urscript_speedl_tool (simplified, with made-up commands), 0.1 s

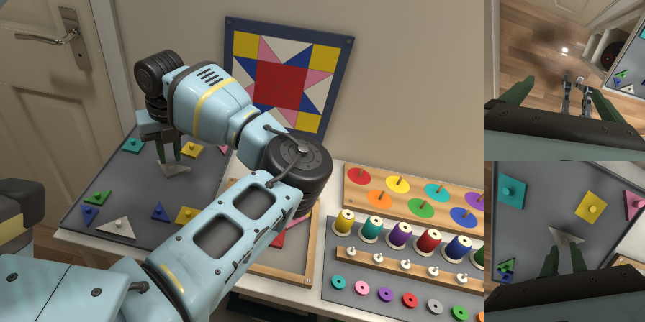R -131 522 535, -1 100 0, 93 1 36, 23. L -542 338 475, 0 100 0, 99 0 -14, 110. Camera 579, 4 70 71, 100 -6 0

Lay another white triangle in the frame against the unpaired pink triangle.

right: speedl(in_tool([-0.003, 0.000, 0.074, 0.00, 0.00, 0.00]), a=5)
right: rq_move(203)
left: speedl(in_tool([0.000, 0.000, 0.000, 0.00, 0.00, 0.00]), a=5)
left: rq_move(0)
